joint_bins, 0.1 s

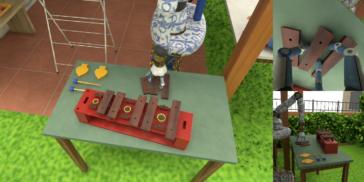R joints 11 43 0 136 12 1 -114, 351 -54 15, 0 1 -100, -1 100 1, 63, tips 0 -39 146, 34 20 147, -34 20 146. Torso joints 588. Base. Camera 1113 -63 901, -60 -9 -79, -15 99 0

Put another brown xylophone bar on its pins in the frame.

128 128 128 128 128 128 128 94 128 132 128 126 127 128 131 126 128 128 128 128 128
